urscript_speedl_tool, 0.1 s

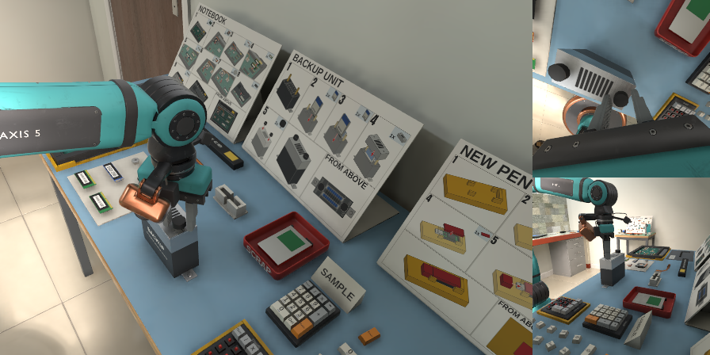R -117 519 505, 0 100 0, 98 0 -21, 34. Camera 651, 5 63 78, 100 -8 0

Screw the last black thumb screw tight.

speedl(in_tool([0.000, 0.000, 0.000, 0.01, 0.00, -2.07]), a=5)
rq_move(175)
